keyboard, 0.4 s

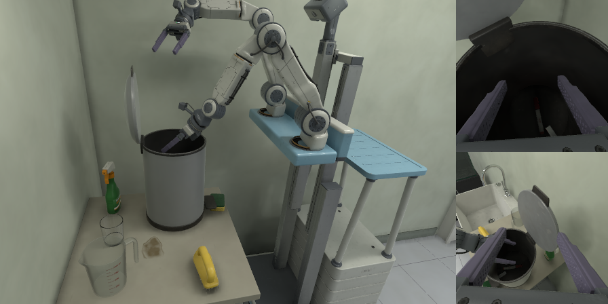R -226 129 1112, -32 59 -74, -92 1 40, 80. L -195 469 1002, -68 71 20, 28 0 96, 80. Camera 792, 3 43 90, 100 -6 0

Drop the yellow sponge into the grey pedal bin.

R> d30 f85 w18 i1 q5 l1 L> d17 r35 s16 q3 j1
